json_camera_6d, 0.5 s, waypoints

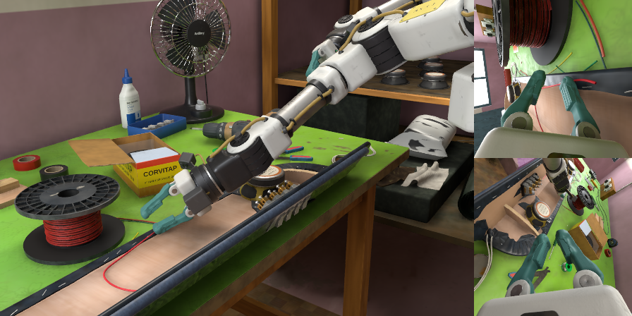R 172 -178 1081, -51 65 -57, -66 -72 -23, 9. L -139 102 836, -83 56 -3, 50 76 41, 20. Camera 423, -3 -94 -35
{"right": {"position": [0.172, -0.178, 1.081], "rotation": [0.556, -0.254, -0.792, -0.656, -0.719, -0.230], "gripper": 0.009}, "left": {"position": [-0.139, 0.102, 0.836], "rotation": [-0.251, -0.325, 0.912, 0.502, 0.762, 0.410], "gripper": 0.020}}

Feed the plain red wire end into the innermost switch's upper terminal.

{"right": {"position": [0.173, -0.178, 1.082], "rotation": [0.555, -0.254, -0.792, -0.656, -0.719, -0.230], "gripper": 0.009}, "left": {"position": [-0.109, 0.089, 0.873], "rotation": [-0.075, -0.340, 0.938, 0.518, 0.790, 0.328], "gripper": 0.021}}
